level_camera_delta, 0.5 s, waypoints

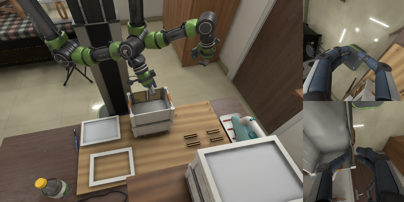R 2 605 523, 31 93 21, -25 -13 96, 14, tips 0 -17 145, 12 15 146, -12 15 146. L 241 580 709, -8 88 47, 53 44 -73, 20, tips 0 19 145, 12 -18 146, -12 -18 146. Base. Camera 842, -1 80 60, 100 1 0

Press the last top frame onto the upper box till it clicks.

R500489500500500500506t500496500i500505500m500504500 L500500500500500500499t500500500i500500500m500500500 B500500500
